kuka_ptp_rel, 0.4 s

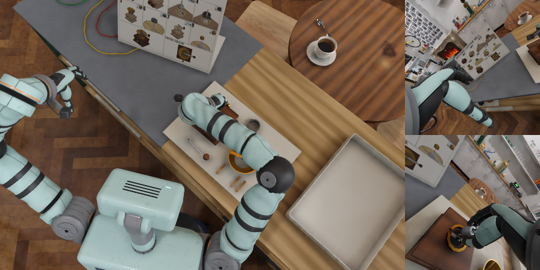R joints 152 50 -113 99 -114 100 -104, 577 -107 137, 0 -1 -100, 80 -60 1, 24, tips 14 19 104, 18 55 105, 3 57 106. L joints 153 83 -69 95 160 -143 105, 445 247 371, 0 0 -100, -100 0 0, 81, tips 13 10 103, 18 -89 104, 3 -90 105. Torso joints 105. Base. Camera 184 -149 1073, 30 6 -95, 22 -98 0

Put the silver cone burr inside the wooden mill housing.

R: PTP_REL {A1 -1.06, A2 -0.08, A3 -0.04, A4 0.95, A5 -0.68, A6 -0.82, A7 1.69}
R: GRIP(9.5)
